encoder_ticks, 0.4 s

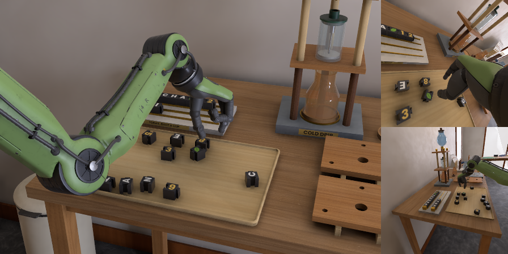R joints 24 22 92 -85 25, 580 -356 71, -5 -8 -100, 87 -50 0, 20, tips 15 23 124, 15 71 125, 6 43 74, -10 40 66. Torso joints 682. Base. Camera -246 -778 596, 76 44 -49, 50 -87 0
2317,2293,3099,1080,2328,20,15,23,124,15,71,125,6,43,74,-10,40,66,682,0,0,2048

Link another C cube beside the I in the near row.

2295,2395,3070,1035,2531,20,15,22,124,15,71,125,6,43,73,-10,40,66,682,0,0,2048
